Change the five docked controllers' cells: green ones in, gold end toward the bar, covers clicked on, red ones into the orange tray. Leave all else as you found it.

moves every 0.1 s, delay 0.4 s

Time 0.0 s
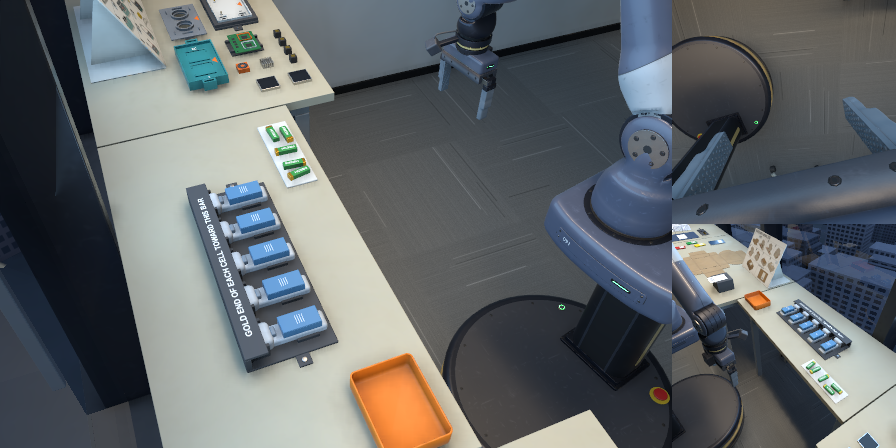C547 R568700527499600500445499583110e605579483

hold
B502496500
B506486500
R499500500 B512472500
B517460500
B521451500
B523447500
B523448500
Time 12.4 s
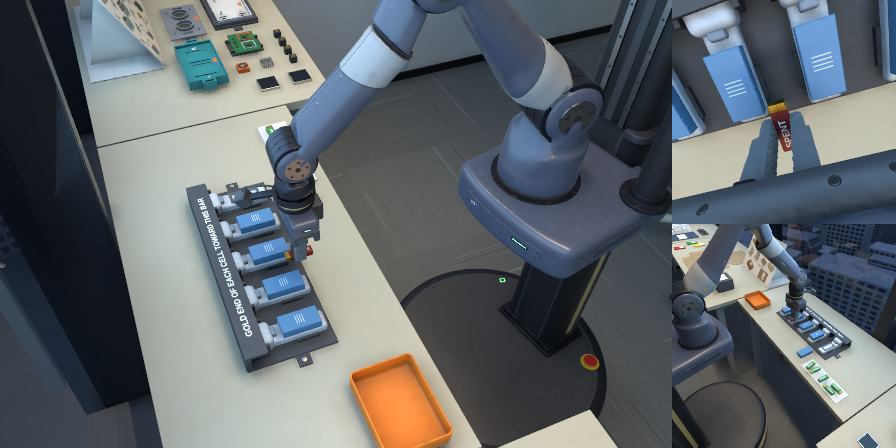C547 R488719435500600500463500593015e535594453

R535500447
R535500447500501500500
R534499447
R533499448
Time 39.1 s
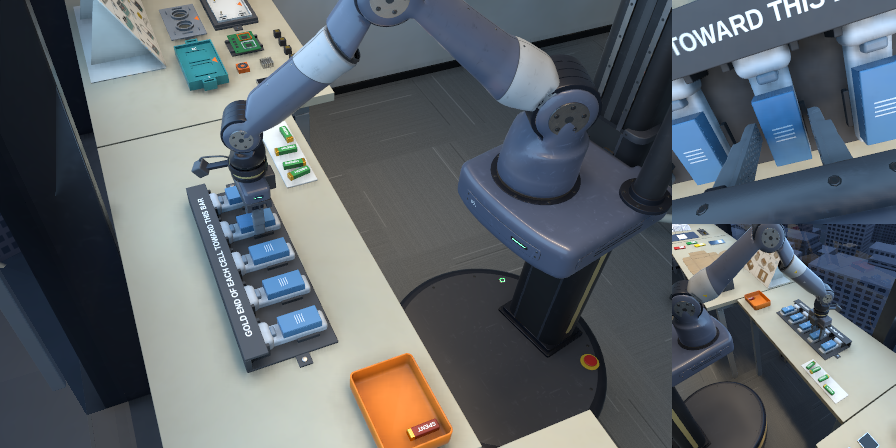C547 R463727465500600500462500593047e521607468

hold
hold
hold
R501495500
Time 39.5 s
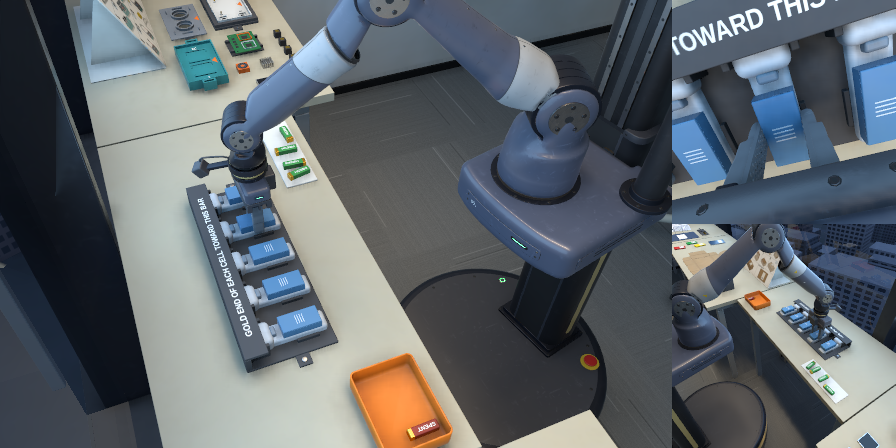C547 R463727465500600500463500593034e521607468

R501489500
R502481501
R508478503
R522483509
R537491515
R547498519
R549504519
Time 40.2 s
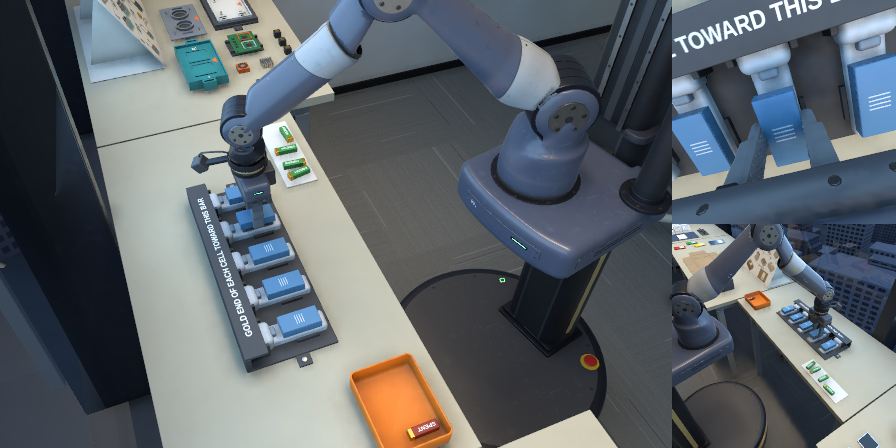C547 R464723465500600500462500593034e523604469

R536515514
R520525507
R509528503
R503524501
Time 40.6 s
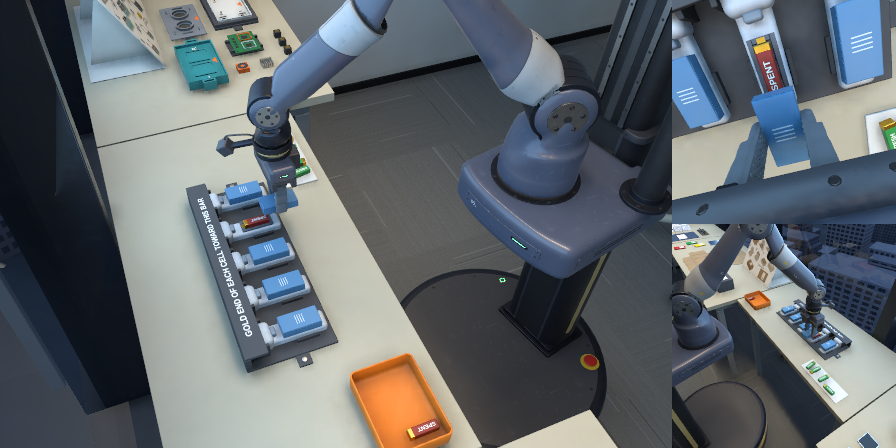C547 R477719471499600500463500593034e531595472

R501516500
R500509500
hold
hold
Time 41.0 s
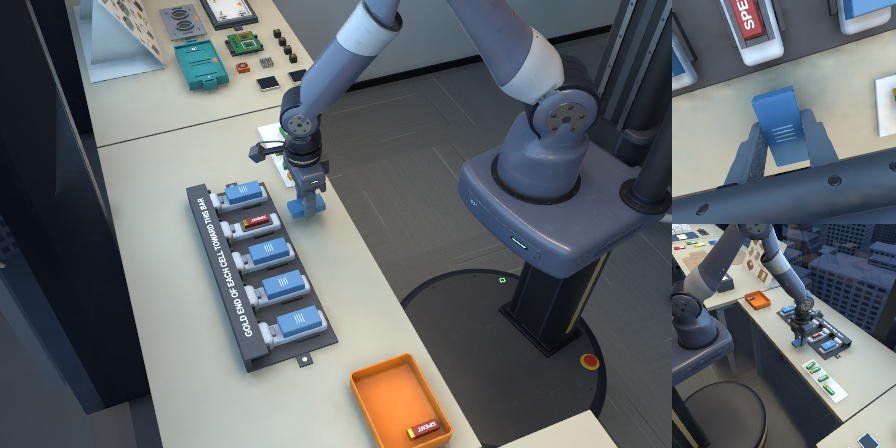C547 R488728475500600500462500593034e530596474

hold
R501500500500500500511
hold
hold
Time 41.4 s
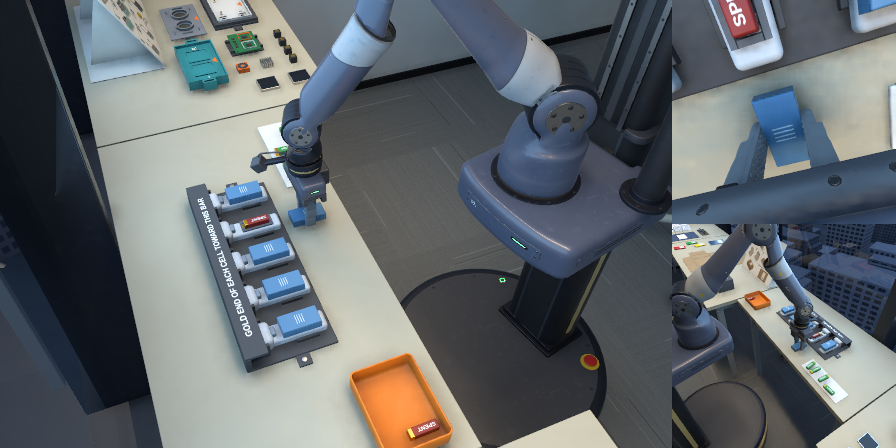C547 R488733475500600500463500593034e527600474

hold
R500495500
R500488500
R499480500
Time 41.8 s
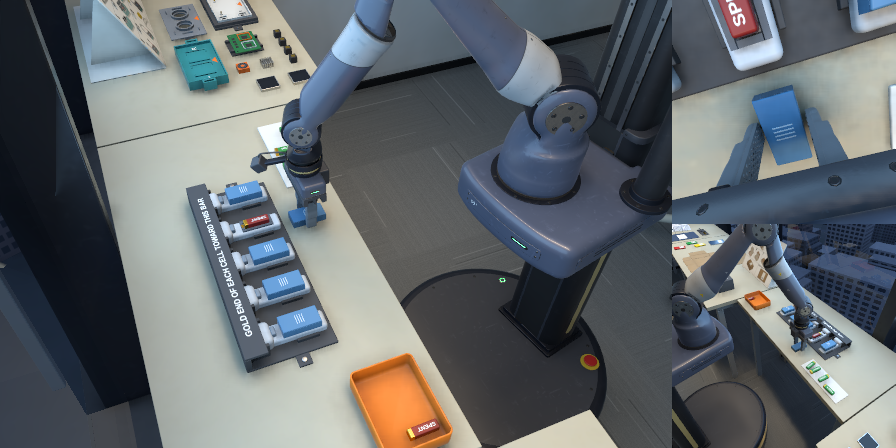C547 R488733475500600500463500593045e527600474

R496473498
R484474494500500500482
R469483488
R457493484
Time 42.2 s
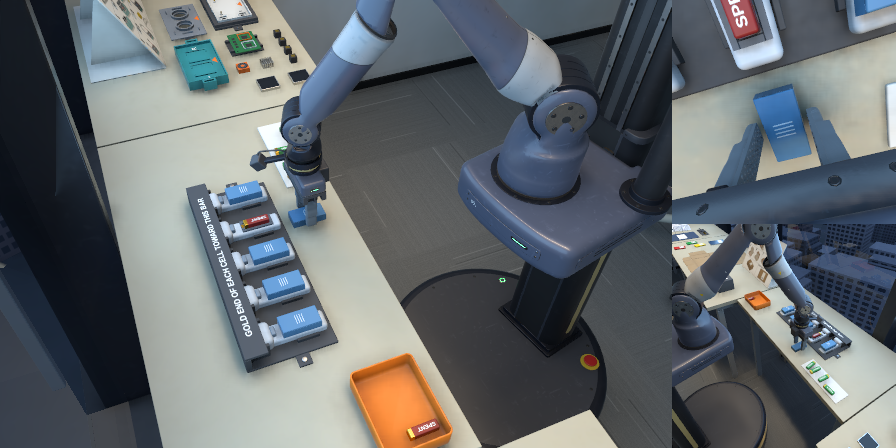C547 R488731475500600500463500593045e528598474

R454500482
R461505485
R475509490
R488511495
